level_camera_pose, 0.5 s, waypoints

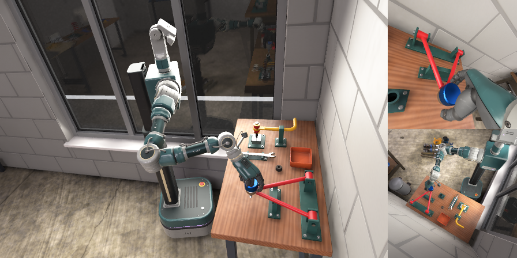R 118 896 805, -2 100 0, 74 1 -68, 72, tips 15 3 124, 23 90 125, 6 90 125, -10 41 66, -22 39 59. Base. Camera 1010, -8 58 81, 99 14 0
R530724451498600500574501432072t500500500i500500500m500500500r500500500l500500500 B500500500

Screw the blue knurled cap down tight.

R529724451499600499597501523072 B499500499
